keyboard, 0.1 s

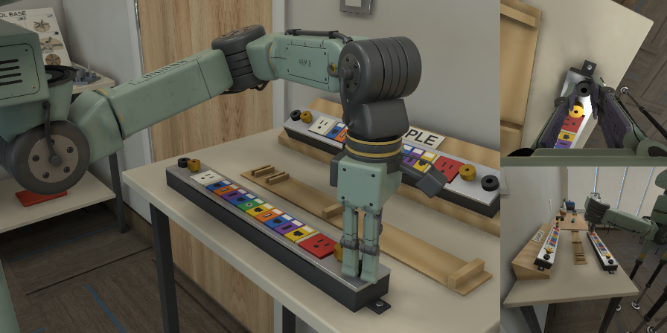R 139 380 563, 1 100 0, -54 0 -84, 22. Base. Camera 438, -1 40 92, 100 2 0

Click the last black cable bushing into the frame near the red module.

> z14
